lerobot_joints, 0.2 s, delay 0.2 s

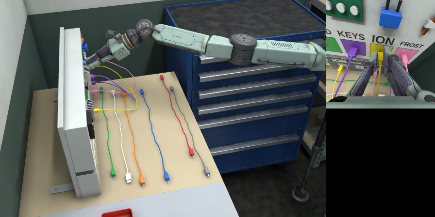R joints -9 97 92 29 125 46 -57, 1143 -23 184, 86 18 -48, 28 -95 16, 12. Torso joints 597. Base. Camera 814 1185 914, 4 -78 -62, -100 -3 -3
{"j1.pos": -9.1, "j2.pos": 97.4, "j3.pos": 91.8, "j4.pos": 28.8, "j5.pos": 124.7, "j6.pos": 45.7, "j7.pos": -56.8, "grip.pos": 10, "t1.pos": 597.1, "forward.pos": 0.0, "left.pos": 0.0, "turn_left.pos": 0.0}

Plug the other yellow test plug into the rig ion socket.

{"j1.pos": -4.8, "j2.pos": 96.2, "j3.pos": 91.1, "j4.pos": 19.5, "j5.pos": 123.5, "j6.pos": 41.4, "j7.pos": -52.3, "grip.pos": 0, "t1.pos": 597.1, "forward.pos": 0.1, "left.pos": 0.0, "turn_left.pos": 0.0}
